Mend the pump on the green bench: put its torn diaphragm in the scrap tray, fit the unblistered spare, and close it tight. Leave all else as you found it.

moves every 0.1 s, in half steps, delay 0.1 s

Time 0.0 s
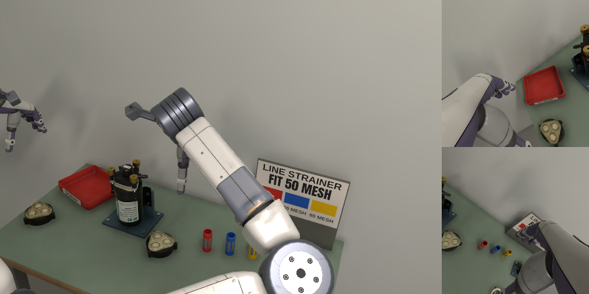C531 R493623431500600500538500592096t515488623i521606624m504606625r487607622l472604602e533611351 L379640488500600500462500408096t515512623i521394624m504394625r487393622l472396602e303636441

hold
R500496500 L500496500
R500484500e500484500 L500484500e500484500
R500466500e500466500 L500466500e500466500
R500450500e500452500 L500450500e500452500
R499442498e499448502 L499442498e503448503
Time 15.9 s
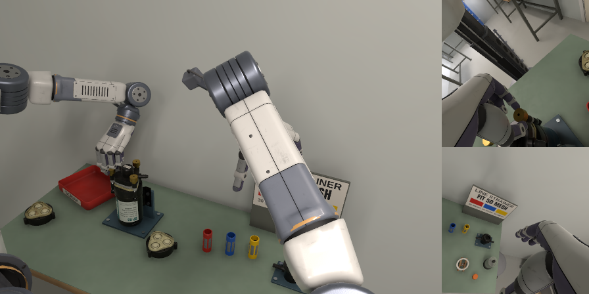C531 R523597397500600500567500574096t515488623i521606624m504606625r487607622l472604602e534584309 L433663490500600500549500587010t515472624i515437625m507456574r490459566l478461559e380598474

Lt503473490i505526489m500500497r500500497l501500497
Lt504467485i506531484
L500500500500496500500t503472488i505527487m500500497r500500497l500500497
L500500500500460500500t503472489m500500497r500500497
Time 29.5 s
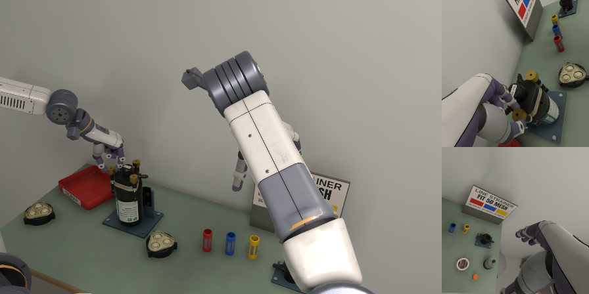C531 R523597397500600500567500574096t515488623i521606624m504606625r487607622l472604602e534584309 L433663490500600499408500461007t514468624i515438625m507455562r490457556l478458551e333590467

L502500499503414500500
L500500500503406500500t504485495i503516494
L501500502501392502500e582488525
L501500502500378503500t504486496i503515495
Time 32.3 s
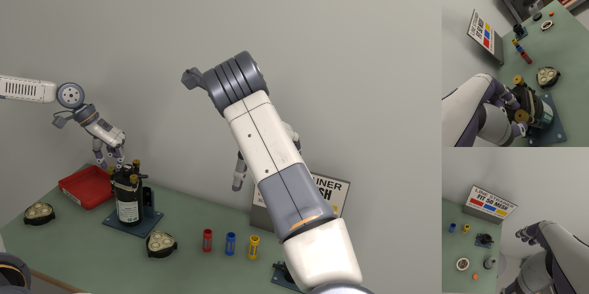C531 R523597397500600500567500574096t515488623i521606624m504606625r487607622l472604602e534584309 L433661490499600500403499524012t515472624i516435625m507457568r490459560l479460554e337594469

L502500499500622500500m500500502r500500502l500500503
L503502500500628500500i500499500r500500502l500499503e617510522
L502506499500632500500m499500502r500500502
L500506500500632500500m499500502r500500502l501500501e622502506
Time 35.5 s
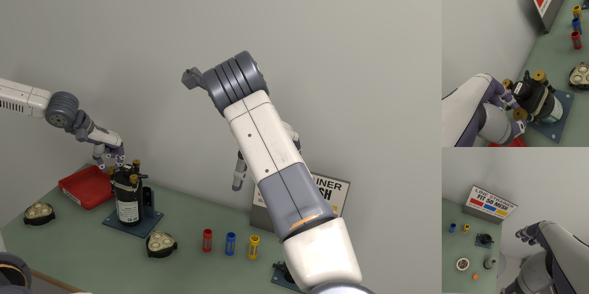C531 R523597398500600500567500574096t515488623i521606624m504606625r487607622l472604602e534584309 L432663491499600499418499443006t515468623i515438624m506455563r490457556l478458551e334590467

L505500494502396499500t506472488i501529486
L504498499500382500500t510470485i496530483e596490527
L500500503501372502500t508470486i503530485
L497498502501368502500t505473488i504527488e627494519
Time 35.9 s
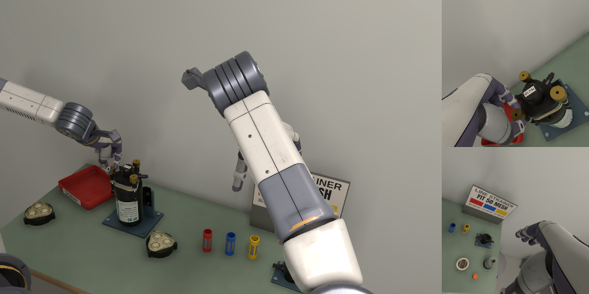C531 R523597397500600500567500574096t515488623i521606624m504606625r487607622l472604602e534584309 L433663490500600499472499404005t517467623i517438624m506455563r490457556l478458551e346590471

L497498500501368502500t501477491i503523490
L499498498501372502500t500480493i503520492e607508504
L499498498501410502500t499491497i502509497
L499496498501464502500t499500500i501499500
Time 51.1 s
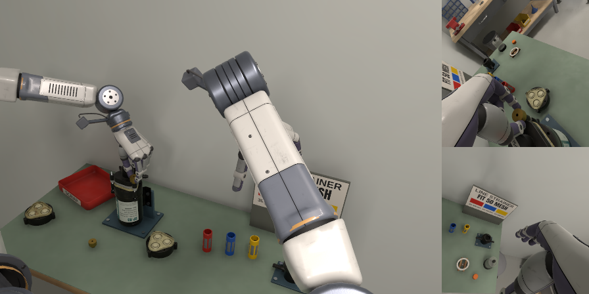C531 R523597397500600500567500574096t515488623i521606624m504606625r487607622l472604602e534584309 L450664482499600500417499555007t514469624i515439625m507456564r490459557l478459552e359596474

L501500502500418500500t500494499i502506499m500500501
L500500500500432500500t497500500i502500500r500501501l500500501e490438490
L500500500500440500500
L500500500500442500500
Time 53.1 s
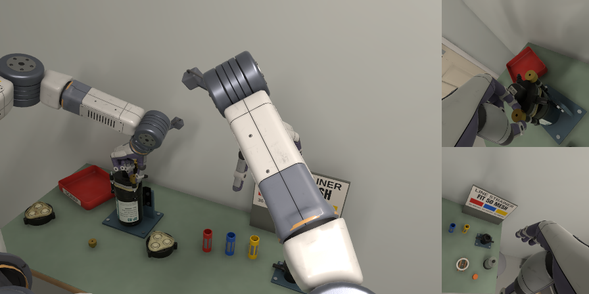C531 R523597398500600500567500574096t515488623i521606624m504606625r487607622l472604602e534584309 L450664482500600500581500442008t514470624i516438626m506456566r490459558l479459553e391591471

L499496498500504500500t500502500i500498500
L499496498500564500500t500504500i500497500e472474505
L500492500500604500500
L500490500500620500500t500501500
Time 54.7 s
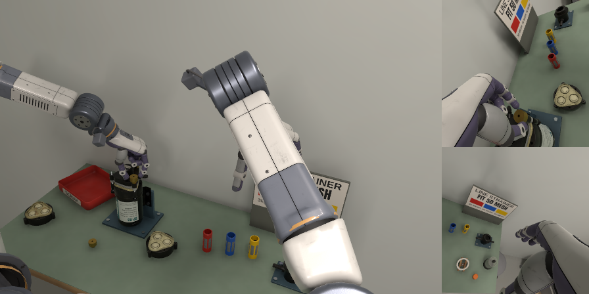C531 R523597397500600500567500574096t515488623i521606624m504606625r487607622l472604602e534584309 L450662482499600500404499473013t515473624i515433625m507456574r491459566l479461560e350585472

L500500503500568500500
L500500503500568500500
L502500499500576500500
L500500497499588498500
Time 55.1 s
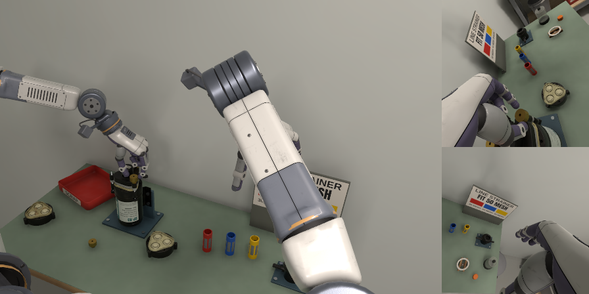C531 R523597397500600500567500574096t515488623i521606624m504606625r487607622l472604602e534584309 L450662482499600500402499518013t515473624i515433625m507456574r491459566l479461560e350592473

L500500497499600498500
L500502500499610498500e587524509
L500504500500618500500
L503506500502620499500
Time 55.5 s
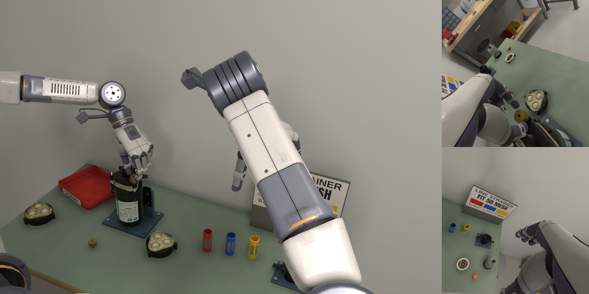C531 R523597397500600500567500574096t515488623i521606624m504606625r487607622l472604602e534584309 L450662482500600500436500576013t515473624i515433625m507456574r491459566l479461560e361599474

L502506499502622499500e623510493
L500508500501624502500
L498506501501608502500t500496500i500504500
L500504500501564502500
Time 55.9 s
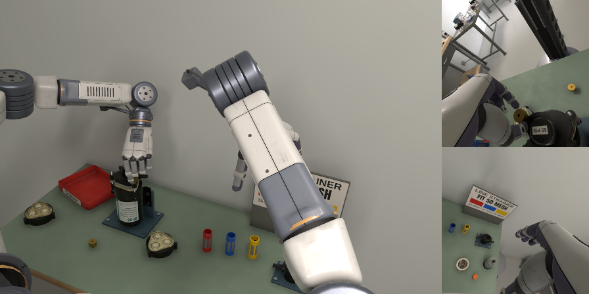C531 R523597397500600500567500574096t515488623i521606624m504606625r487607622l472604602e534584309 L450663482501600500512500599013t515473624i515433625m507456574r491459566l479461560e383601473

L498502501t500499500i500501500
Lt501490497i501508497m500500498r499500498l500500499
Lt502479493i503518493m500500497r499500497l500500497
Lt503470488i504526488m500500497l501500497
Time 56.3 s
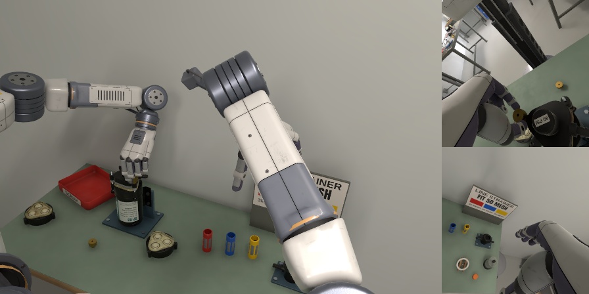C531 R523597397500600500567500574096t515488623i521606624m504606625r487607622l472604602e534584309 L450663482501600500530500595008t515470624i516438624m507456573r490459565l479461559e390602472

L500500500501500502500t505466484i506530485m500500497r500500497l501499497
L500500500501498502500t505466484i504531484m500500497r500500497l501499497
L500500500500468500500t507465484i503532484m500500497e477494506
L500500500502422499500t507467485i505530485m500500497r500500497l500500498
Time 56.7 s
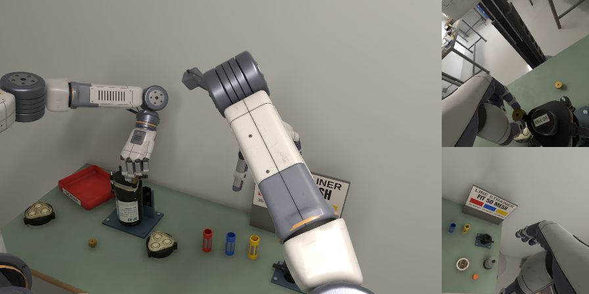C531 R523597397500600500567500574096t515488623i521606624m504606625r487607622l472604602e534584309 L450664482500600500528500596006t513468624i516439624m507456569r490460561l479460555e390602472

L500500500500390500500t506469486i505527487m500500497l500500498e397494518
L500500500500378500500t505474489i504523490m500500497r500499497l500500498
L500500500499378498500t504478492i503519493m500500497l500499498
Re500504500 L500500500502378499500t504481493i503517494m500500497r500499498e381484499
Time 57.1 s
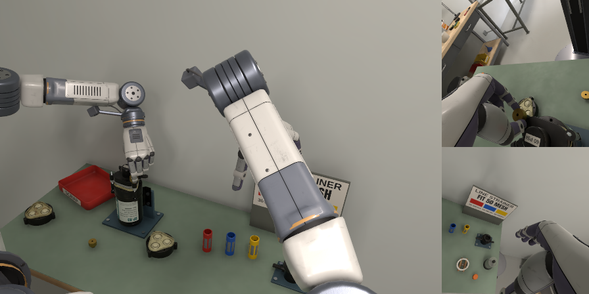C531 R523596398500600500567500574096t515488623i521606624m504606625r487607622l472604602e534584309 L450664482499600501458499591006t515469624i516439624m507456566r490459558l479460553e374601474

L500500500500386497500t504483494i503515495m500499498r500499498l500499499
L502500499499396498500t503485495i502514495l500499499e424462490
L500500500499406498500r500499499
L500500500500418500500t503481494i502517494r500499499
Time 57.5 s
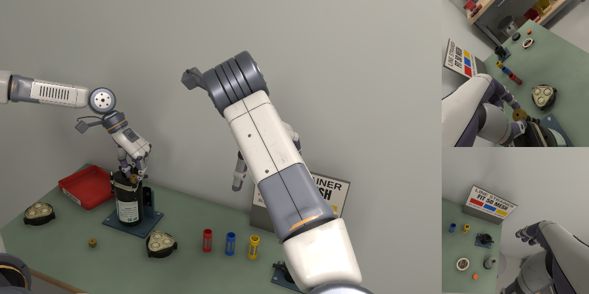C531 R523597397500600500567500574096t515488623i521606624m504606625r487607622l472604602e534584309 L450663482499600500407500537007t515469624i515438624m507455563r490458556l478459551e354597474

L500500500502428499500t503479493i503519493e481452491
L500500500500434500500t504477491i504521491
L499500498500434500500e496472495
L500502497498434501500e493508500
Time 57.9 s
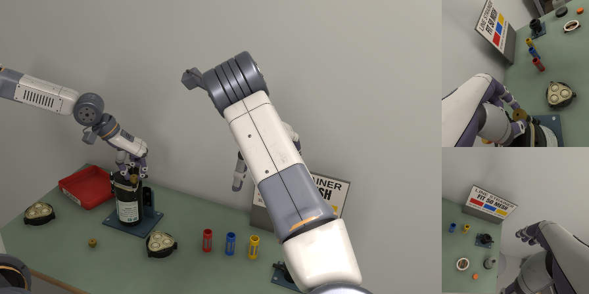C531 R523597397500600500567500574096t515488623i521606624m504606625r487607622l472604602e534584309 L450663482500600500401500490007t515469624i516438624m507455563r490457556l478458551e350588472

L500500497500432500500t504475490i504523490e495532504
L500500500500428500500t505474490i504524490e506536505
L502500499501418502500t506472489i501527488
L503500498501404502500t509469486i500531484
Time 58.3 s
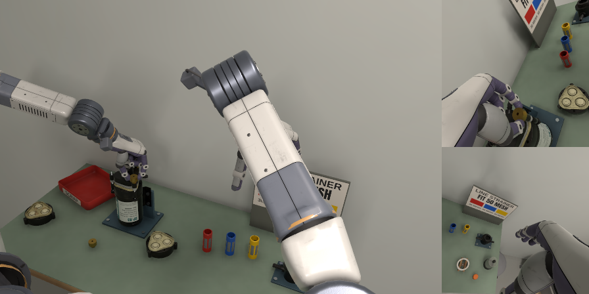C531 R523597398500600500567500574096t515488623i521606624m504606625r487607622l472604602e534584309 L450664482500600499416500446006t513468623i517438625m507455563r490457556l478458551e349591472

L501500502501392502500t507471487i505528487
L501500502500384500500t506474490i504524490e593500509
L501500502500378500500t506477491i503522491
L503500500501376502500t505479492i503520492
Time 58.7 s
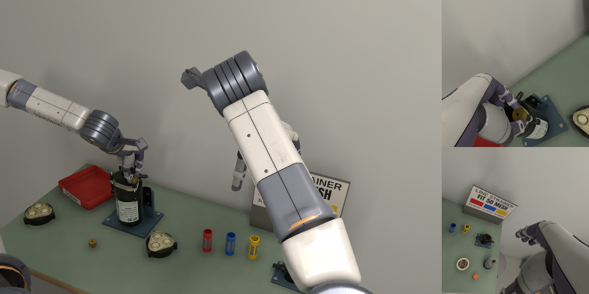C531 R523596397500600500567500574096t515488623i521606624m504606625r487607622l472604602e534584309 L450663482501600499473499404007t516468624i516438625m507455563r490457556l478458551e361593474

L503500500500376503500t504480493i502518493e609514493
L503500500500376503500t505481493e602516488
L500502500498376501500t506480493e599490480
L500502500498376501500t506480493i501518493e595466474
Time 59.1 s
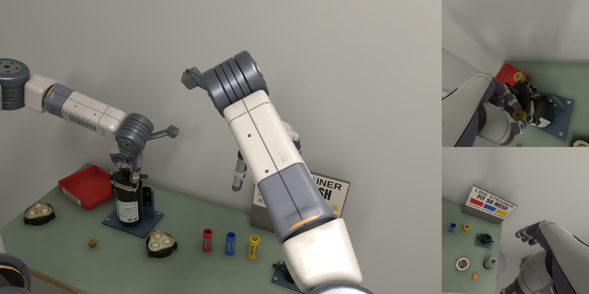C531 R523596397500600500567500574096t515488623i521606624m504606625r487607622l472604602e534584309 L450663482501600500553500415007t515469624i518438625m507455563r490457556l478458551e382595473

L500498500500402503500t503490497i500509497e573458475
L501498502498446501500t499500500i501500500
L501496502498508501500t499502500i501498500
L498494501497566500500t499502500i501499500e472474505
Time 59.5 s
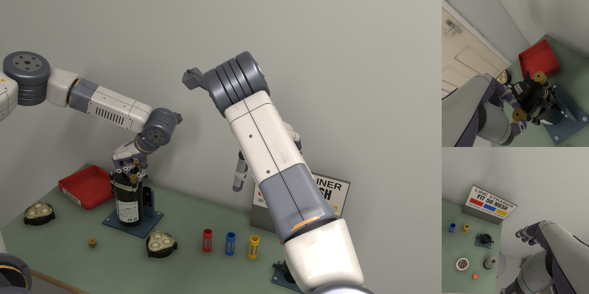C531 R523597397500600500567500574096t515488623i521606624m504606625r487607622l472604602e534584309 L450663482500600501588500453009t515470624i517437625m507455563r490457556l478458551e395590469

L500492500498604501500t500501500
L499492498500620500500
L499494498500622500500i500501500e409472514
L499496498500622500500
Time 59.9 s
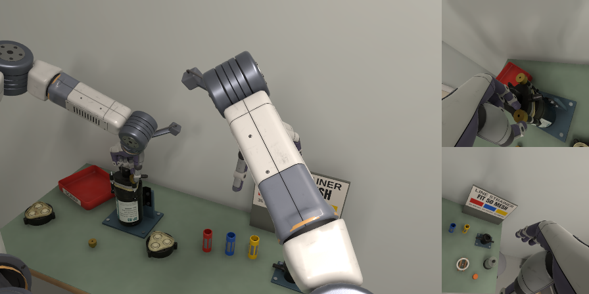C531 R523597397500600500567500574096t515488623i521606624m504606625r487607622l472604602e534584309 L450662482500600500539500408011t514471624i518436625m507455563r490457556l478458551e386585471

L500498500500622500500t500501500m500500501r500500501e393490508
L500500500500622500500t500502500i499499500m500501503r500501502l500501502
L500500500499620498500e390504498
L499500498499616498500m500501504r500501504l501502502
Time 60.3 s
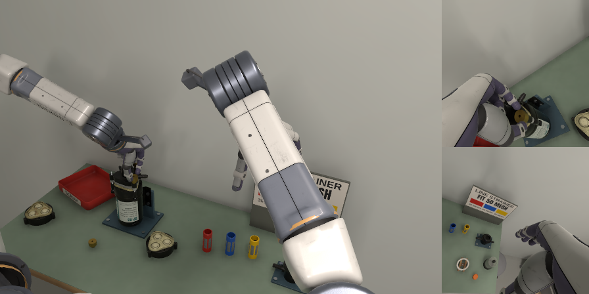C531 R523597397500600500567500574096t515488623i521606624m504606625r487607622l472604602e534584309 L450661482499600500458500409012t514473624i517436625m507455565r490458557l478459552e366582473

L500500500499606498500i499499500m500501504r500501504l501502503e436490490
L501500502499586498500l501501502
L502500503499570498500
L500500503500562500500m500500501r500500501l500500501
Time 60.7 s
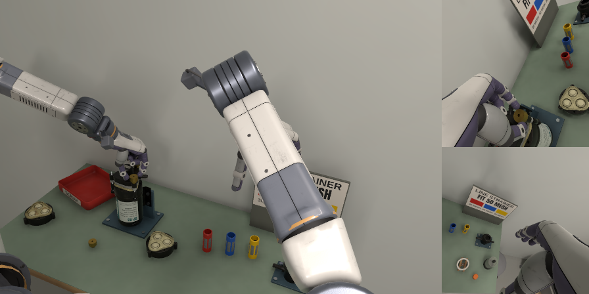C531 R523597397500600500567500574096t515488623i521606624m504606625r487607622l472604602e534584309 L450661482500600500411500455013t514473624i516435625m507457569r490459561l479461555e353581471

L500500503500562500500i500499500m499500502r500500502l500500502e487524502
L500500503500564500500e486554508
L500500503500564500500i499499500m500500502r500500502l500500502
L498500501500564500500m500500502r500500502
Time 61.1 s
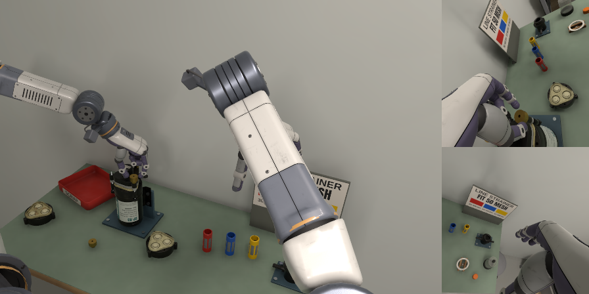C531 R523597397500600500567500574096t515488623i521606624m504606625r487607622l472604602e534584309 L450661482499600500400499490013t514473624i516434625m506457571r490459563l478461557e350585472

L502500499500572500500m500500502r500500502l500500502
L500500497499586498500m500500502
L502500499499598498500r500501501
L500502500500608500500m500499501l501500501e584530511
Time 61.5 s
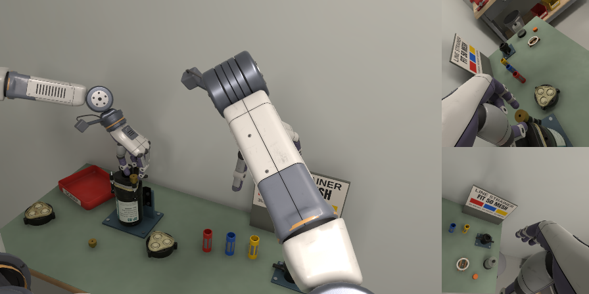C531 R523597397500600500567500574096t515488623i521606624m504606625r487607622l472604602e534584309 L450661482499600500408499538013t514473624i515433625m506457573r490459565l478461559e353594473

L502504499500618500500
L502504499500624500500e619516501
L500508500500624500500
L500506500501622502500e620500485
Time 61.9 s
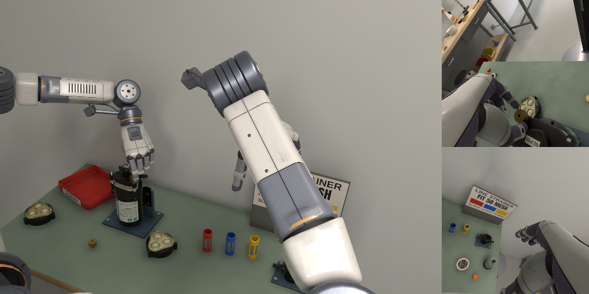C531 R523597397500600500567500574096t515488623i521606624m504606625r487607622l472604602e534584309 L450662482501600500470500595014t514473624i515433625m506456574r490460566l479461560e371600475

L500508500501610502500t501496500i500504500
L500504500501570502500
L498504501i500504500
L497502502t500497499i500503499
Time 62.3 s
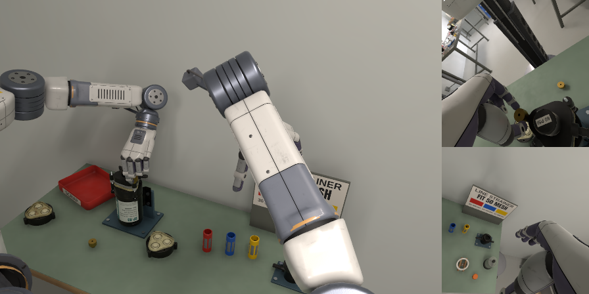C531 R523597397500600500567500574096t515488623i521606624m504606625r487607622l472604602e534584309 L451663482501600499530500595010t515471624i515436625m506456574r490460566l479461560e390601472

Lt501485495i502514495m500500498r500499498l500500498
Lt502480494i503518493m500500497r500500497
Lt503481494m500500497l501500497
Lt504477492i504522491m500500497r500500497
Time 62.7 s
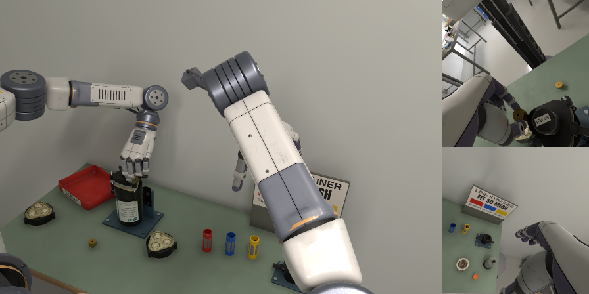C531 R523597397500600500567500574096t515488623i521606624m504606625r487607622l472604602e534584309 L450663482500600500530500595007t514469623i515438624m507456572r490460564l479461558e391601471

L497500500501470502500t505473489i505526488m500500497r500500497l501499497
L497500500501426502500t505470487i506528486m500500497r500500497e437496516
L497500502500392500500t506468485i506529485m500500497r500500497l500500498
L496500501500378497500t506469487i506528487m500500497r499500497l500500498e381492519
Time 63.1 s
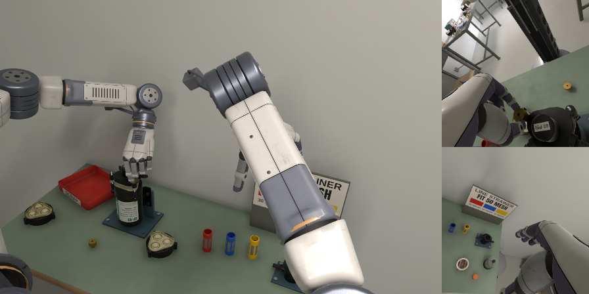C531 R524597397500600500567500574096t515488623i521606624m504606625r487607622l472604602e534584309 L451663482499600501501499600006t514469623i516439624m507456568r491460560l480460554e386601473

L496500501500376497500t506471488i505526488m500500497l500500498
L497500500500376500500t506473489i505525489m500500497r500499498l500499498
L497500500499384498500t506476491i504522491e397476493
L499500498499392498500t507479492i504520492m500499498l500499499
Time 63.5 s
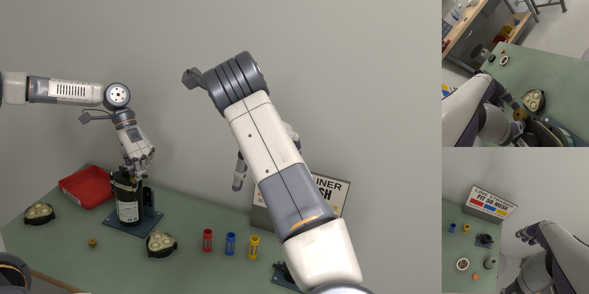C531 R523597397500600500567500574096t515488623i521606624m504606625r487607622l472604602e534584309 L451663482499600501428498569006t512468623i516439624m507456564r490460557l479460552e364599475

L499500498499402498500t507481493i503517493r499499499e437454488
L498500497499416498500t506482494i502516494l500499499
L499500496500428497500i502518493r499498499
L499500496502434499500t506479492i504521492e494450492
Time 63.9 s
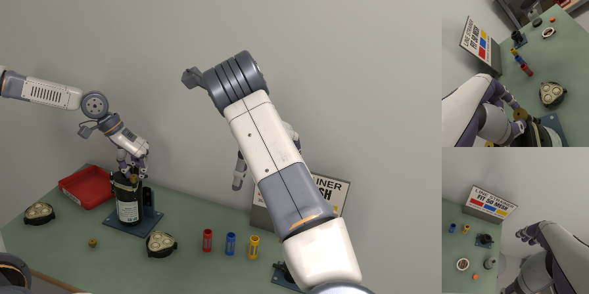C531 R523597398500600500567500574096t515488623i521606624m504606625r487607622l472604602e534584309 L450663483499600500401499513007t514468623i515438624m507455563r490459556l478459551e351591473

L499500496500436500500t505477491i504523491e501462494
L501500494500436500500t506474490i504526489e496490498
L501500494499434498500t506472489i505528488e494522502
L501500494499434498500e501536504
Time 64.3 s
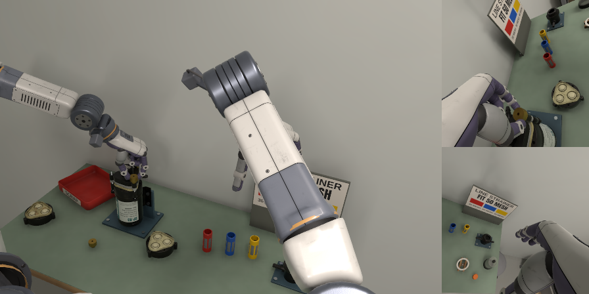C531 R523597398500600500567500574096t515488623i521606624m504606625r487607622l472604602e534584309 L450663483499600500404499471007t514468623i517438625m507455563r490457556l478458551e350585472

L501500494500424500500t507473490i503526489e513548508
L502500496500402500500t507476491i504523491e535546512
L505500496502384499500t507480493i503521492
L505500496502378499500t507482494i500520493
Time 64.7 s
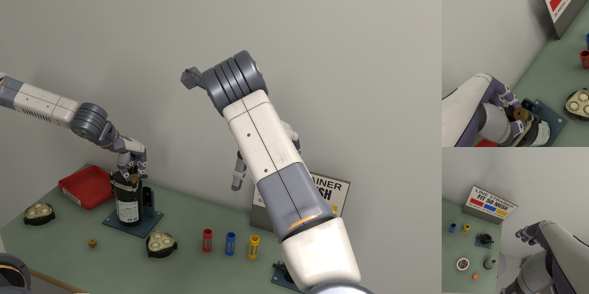C531 R523596398500600500567500574096t515488623i521606624m504606625r487607622l472604602e534584309 L450663483500600499435499424006t514468623i519438625m507455563r490457556l478458551e352593473

L505500496501378502500t507482494i500518493e615502506
L506500498500376500500t507483494i501517494e622494498
L506500498501376502500t505485495i501513495
L504500499501376502500t505487496i501512496e607510487
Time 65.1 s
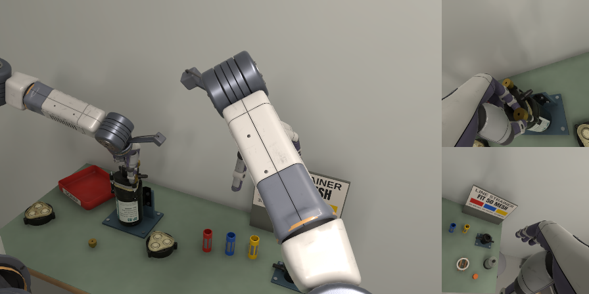C531 R523597397500600500567500574096t515488623i521606624m504606625r487607622l472604602e534584309 L450663482500600499512499401007t516469624i516438625m507455563r490457556l478458551e371595474

L504502499501376502500t505486496e602494481
L506502501501376502500t504483495i502516495e595464474
L504500502501398502500t502490497i501509497e577456474
L504498502500442500500t500499500i500501500
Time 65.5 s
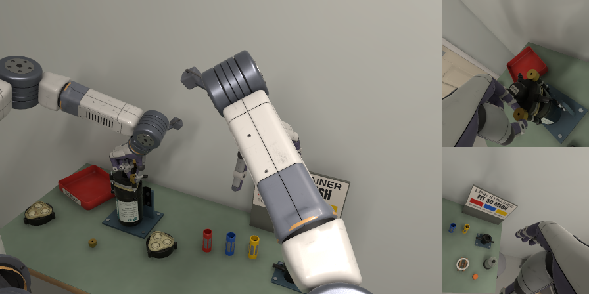C531 R523596397500600500567500574096t515488623i521606624m504606625r487607622l472604602e534584309 L450663482500600500581500441008t516469624i515438625m507455563r490457556l478458551e390593471

L502498503502502499500t500502500i500498500
L501496504502562499500t501503500
L500494503500602500500t501502500e448466510
L500492500500620500500
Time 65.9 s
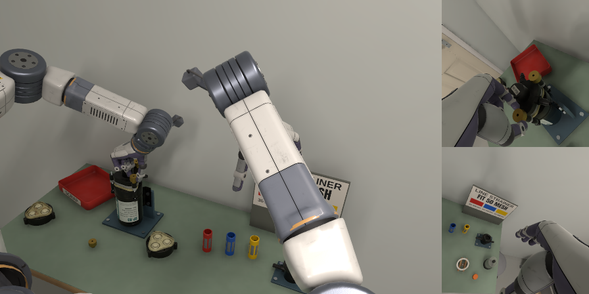C531 R523597398500600500567500574096t515488623i521606624m504606625r487607622l472604602e534584309 L450663482500600500574500433011t516472624i515436625m507455563r490457556l478458551e393588470

L502492499500622500500
L502494499500622500500e401480512
L500496500500622500500
L500498500499622498500e386496503
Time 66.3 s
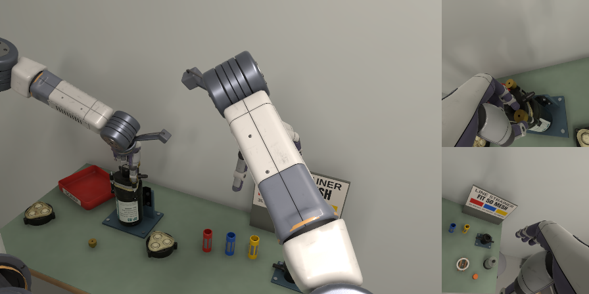C531 R523597397500600500567500574096t515488623i521606624m504606625r487607622l472604602e534584309 L450662482500600500511500401012t516472624i515436625m507455563r490457556l478458551e377583472

L499500498499620498500i500499500m500500502r500502503l500501501
L500500500499618498500t499501500i500498500m500501507r500502506l501502505e404504493
L498500501500608500500m500501505r500500505l500501504e431492490
L500500503499588498500r500500503l500501502
